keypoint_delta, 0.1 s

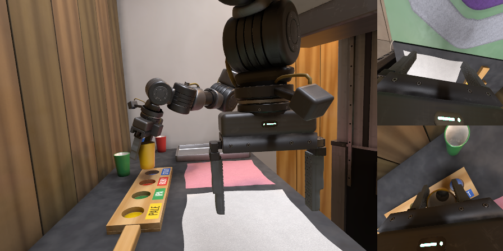R -170 163 702, -39 91 13, 32 0 95, 56. L 93 142 282, 0 100 0, -100 0 4, 110. Base. Camera 266, -1 12 99, 100 7 0

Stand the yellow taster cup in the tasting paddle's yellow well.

R505500449506500497491500487 L500500500 B500500500
